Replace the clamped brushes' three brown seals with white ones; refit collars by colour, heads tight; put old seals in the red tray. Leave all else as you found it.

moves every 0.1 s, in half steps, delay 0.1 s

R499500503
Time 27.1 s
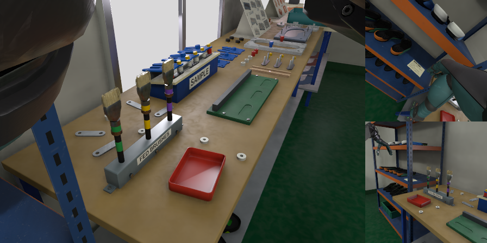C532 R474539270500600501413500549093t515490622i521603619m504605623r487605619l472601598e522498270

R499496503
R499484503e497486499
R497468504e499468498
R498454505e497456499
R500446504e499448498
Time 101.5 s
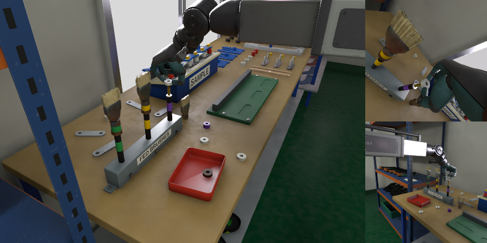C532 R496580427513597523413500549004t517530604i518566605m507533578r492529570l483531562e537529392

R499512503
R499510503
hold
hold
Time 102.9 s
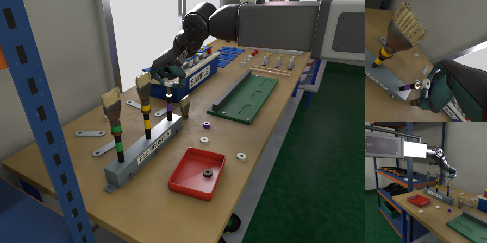C532 R496582427513597523413500549013t517524605i517572605m507533579r491529571l483530563e537531392

Rt500498500m500503507r500501504l500500502
Rr500501503l500501502
Rm499501503r500501503l500501502
Rr500501503l500502506
hold
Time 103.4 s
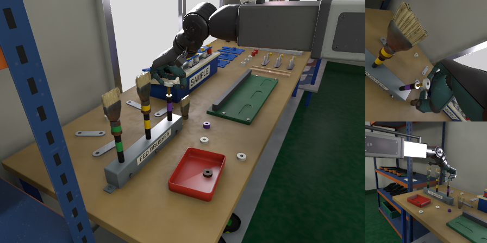C532 R496582427513597523413500549017t517522605i517573605m507536586r491531576l482531565e537531392

hold
hold
R500500496488500507500
R497500490475500513500
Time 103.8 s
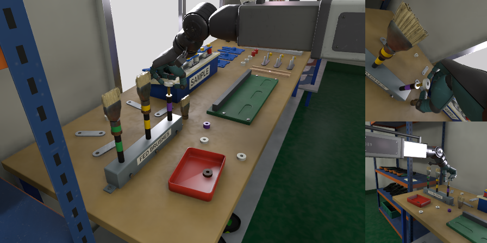C532 R496582427512597522413500549017t517522605i517573605m506536587r491532578l482532570e537531392

R496498489470500516500
R494498489470500516500
R496498489470500516500
R496498489468500517500
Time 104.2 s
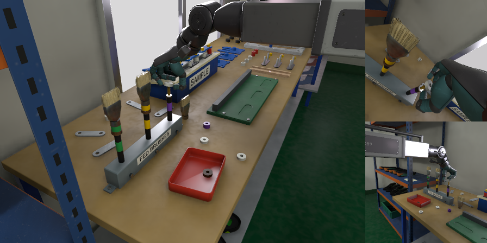C532 R495582424502600505413500549017t517522605i517573605m506536587r491532578l482532570e540530397

R496496489468500517500
R497496490470500516500
R497496490470500516500
R495498491472500515500
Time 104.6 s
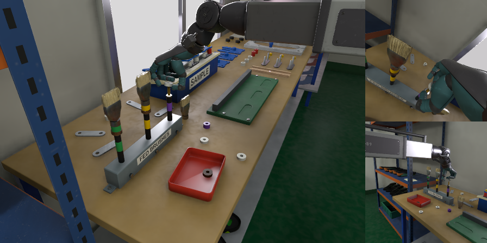C532 R493581420489598481413500549017t517522605i517573605m506536587r491532578l482532570e545531404

R497504495481500511500
R497510499
R501516502
R501516502
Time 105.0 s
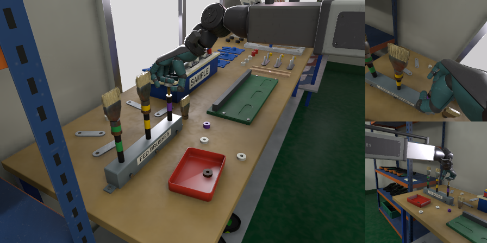C532 R492582418483594470413500549017t517522605i517573605m506536587r491532578l482532570e546534407

R501516502m500501500
R499518503
R499518503
R498518501m500501502
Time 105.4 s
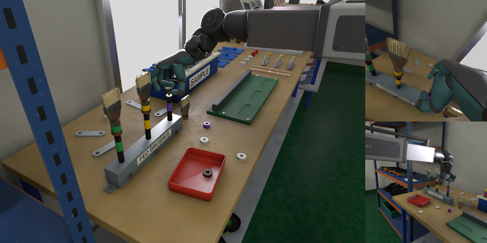C532 R493585418483594470413500549017t517522605i517573605m506536585r491532578l482532570e546536407

R501518502
R501520502
R501520502m500501505
R501520502m500502507
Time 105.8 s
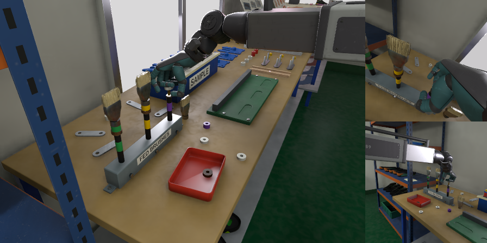C532 R492585419483594471413499549017t517522605i517573605m506536582r491531577l482532570e545537407

hold
Rm500502508
R501518502m499502509r499500502
R501506502m499503509
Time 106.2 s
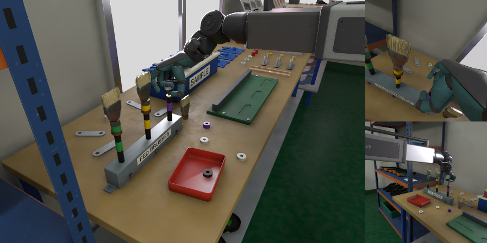C532 R492585419483595472413499549017t517522605i517573605m507536583r492531576l482532570e545537407

R501492502497500499500m499503510r500500503
R504478507507500496500
R504468511519500489500r501500500
R506464515528500485500m500500498r500500499
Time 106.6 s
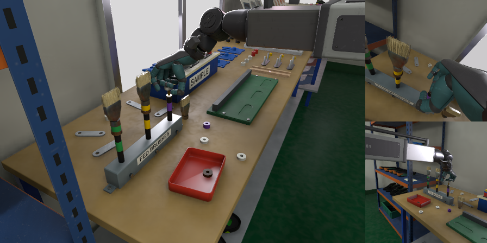C532 R493582420486596475413500549018t517522605i517573605m506538592r491531579l482532570e545532405

R504464516532500480500m500498495
R505464518534500479500
R504466516533500482500r500500499
R503480510521500488500
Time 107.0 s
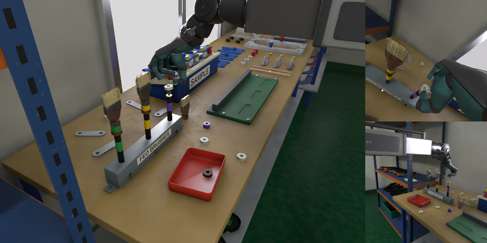C532 R494576423498600495413500549017t517522605i517573605m506537588r491531579l482532570e542525400

Rm500500499
hold
hold
hold
hold
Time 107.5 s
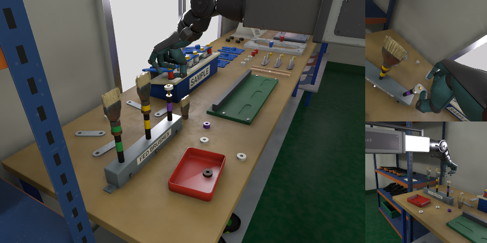C532 R495573424503600504413500549017t517522605i517573605m506536587r491531579l482532570e540523397

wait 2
Rt500499501i500501502m500500501
Rt501495506i499508509m499505507
Rt501485514i502519514m498524528
Rt498475515i505525511m498545534
Rt497474510i506520504m501554526
Rt498482504i505509501m502545510
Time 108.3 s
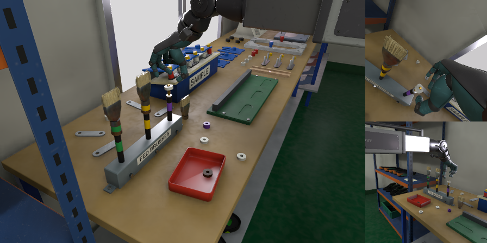C532 R495573424503600504413500549064t516503620i520596620m504568618r491531579l482532570e540523397

Rt500491501i503505500m502528502
Rm501513499
Rt500499500
Rt502513500i498485504m498486501
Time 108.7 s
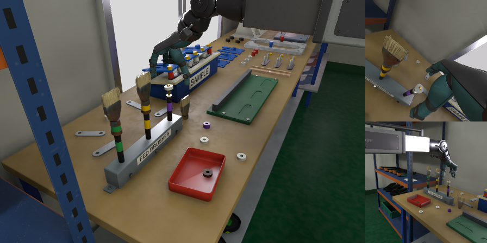C532 R495573424503600504413500549093t515490622i523603619m506604623r491531579l482532570e540523397

Rt502519502i498481504m497480501
Rt503531503i500486503m496485502
Rt504537500i501487502m498488502
Rt503530498i501490501m499489502
